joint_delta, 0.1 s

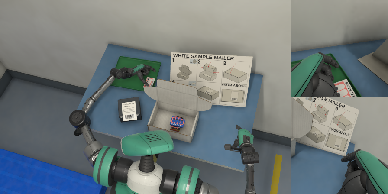R joints 27 57 59 131 90 -101 29, 433 -370 112, 25 33 -91, 97 -5 25, 72, tips 15 -12 123, 15 106 124, 6 44 74, -10 40 66, -21 39 60. L joints 117 52 -81 78 117 -46 21, 735 161 30, -4 -70 -72, -99 15 -9, 59, tips 17 5 124, 15 -96 125, 6 -43 74, -10 -40 66, -21 -39 60. Torso joints 39. Base. Camera -325 -298 1716, 47 23 -85, 29 -95 -10

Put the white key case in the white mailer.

R501500501500501499500499t500500500i500500500m500500500r500500500l500499500 L508501501500495493509497t496498500i500499500m500500500r500500500l501500499 B500500500
